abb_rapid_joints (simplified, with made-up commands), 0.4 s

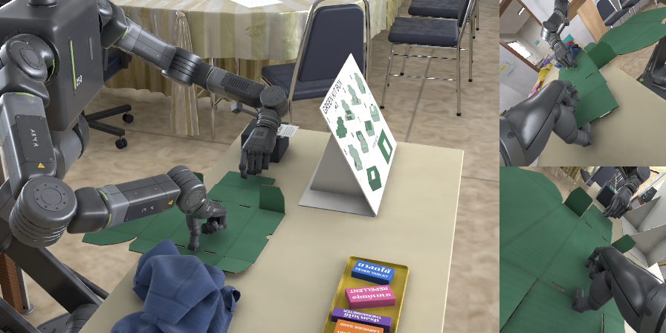R joints 40 54 -66 109 76 -48 -33, 363 -150 -1, 1 -1 -100, 25 97 0, 30, tips 16 16 107, 16 78 107, 6 43 74, -10 40 66, -22 39 60. L joints 44 36 -53 72 107 -76 -89, 437 141 10, -6 -26 -96, 24 93 -27, 31, tips 16 -15 108, 16 -78 108, 6 -44 74, -10 -40 66, -21 -39 60. Torso joints 314. Base. Camera 625 -1454 869, -10 88 -46, 99 12 0
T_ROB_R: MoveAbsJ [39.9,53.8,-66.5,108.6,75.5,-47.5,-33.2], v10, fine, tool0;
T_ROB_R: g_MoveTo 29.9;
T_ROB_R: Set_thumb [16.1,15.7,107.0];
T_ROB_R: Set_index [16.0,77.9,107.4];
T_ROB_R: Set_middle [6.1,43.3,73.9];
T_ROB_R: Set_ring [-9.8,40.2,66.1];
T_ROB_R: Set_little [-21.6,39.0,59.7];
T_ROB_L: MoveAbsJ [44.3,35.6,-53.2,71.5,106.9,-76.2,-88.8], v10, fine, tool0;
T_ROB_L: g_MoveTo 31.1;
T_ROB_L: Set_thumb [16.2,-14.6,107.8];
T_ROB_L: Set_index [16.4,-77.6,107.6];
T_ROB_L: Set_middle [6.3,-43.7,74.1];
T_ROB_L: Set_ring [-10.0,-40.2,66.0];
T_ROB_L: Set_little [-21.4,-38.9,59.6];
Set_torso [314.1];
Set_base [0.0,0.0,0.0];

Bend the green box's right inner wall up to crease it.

T_ROB_R: MoveAbsJ [39.4,53.3,-66.9,107.5,75.5,-47.1,-34.0], v20, fine, tool0;
T_ROB_R: g_MoveTo 33.5;
T_ROB_R: Set_thumb [15.8,14.8,107.9];
T_ROB_R: Set_index [14.0,83.4,110.0];
T_ROB_R: Set_middle [6.1,43.4,74.5];
T_ROB_R: Set_ring [-10.3,40.2,66.2];
T_ROB_R: Set_little [-20.8,39.1,59.7];
T_ROB_L: MoveAbsJ [42.5,34.3,-49.2,66.3,115.9,-80.4,-95.2], v60, fine, tool0;
T_ROB_L: g_MoveTo 25.8;
T_ROB_L: Set_thumb [15.8,-18.7,105.4];
T_ROB_L: Set_index [16.5,-77.2,107.6];
T_ROB_L: Set_middle [6.2,-43.8,73.6];
T_ROB_L: Set_ring [-10.9,-40.2,65.8];
T_ROB_L: Set_little [-20.6,-38.9,59.6];
Set_base [0.0,-0.1,0.0];
